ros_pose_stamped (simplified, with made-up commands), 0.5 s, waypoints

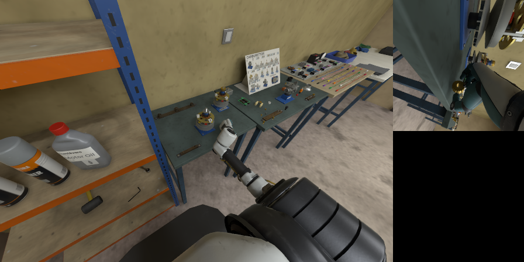R 437 -538 13, -2 -82 -57, 100 -2 0, 25, tips 16 19 107, 16 75 108, 6 44 74, -10 40 66, -21 39 59. Base. Head -31 46. Camera 73 -47 611, 57 -36 -73, -52 -85 1
pose: {position: {x: 0.4370, y: -0.5376, z: 0.0135}, orientation: {x: 0.635, y: 0.620, z: -0.331, w: 0.321}}
gripper: {position: 0.0253}
thumb: {thumb_x: 0.0160, thumb_y: 0.0190, thumb_z: 0.1068}
index: {index_x: 0.0163, index_y: 0.0750, index_z: 0.1076}
middle: {middle_x: 0.0064, middle_y: 0.0435, middle_z: 0.0740}
ring: {ring_x: -0.0095, ring_y: 0.0400, ring_z: 0.0663}
little: {little_x: -0.0214, little_y: 0.0394, little_z: 0.0593}
base: {forward: 0.0000, left: 0.0000, turn_left: 0.000}
head: {pan: -0.549, tilt: 0.798}

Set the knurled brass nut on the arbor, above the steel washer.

pose: {position: {x: 0.4359, y: -0.5377, z: 0.0140}, orientation: {x: 0.675, y: 0.577, z: -0.351, w: 0.297}}
gripper: {position: 0.0258}
thumb: {thumb_x: 0.0162, thumb_y: 0.0182, thumb_z: 0.1067}
index: {index_x: 0.0161, index_y: 0.0750, index_z: 0.1076}
middle: {middle_x: 0.0064, middle_y: 0.0435, middle_z: 0.0741}
ring: {ring_x: -0.0095, ring_y: 0.0399, ring_z: 0.0663}
little: {little_x: -0.0213, little_y: 0.0394, little_z: 0.0593}
base: {forward: -0.0001, left: 0.0001, turn_left: 0.000}
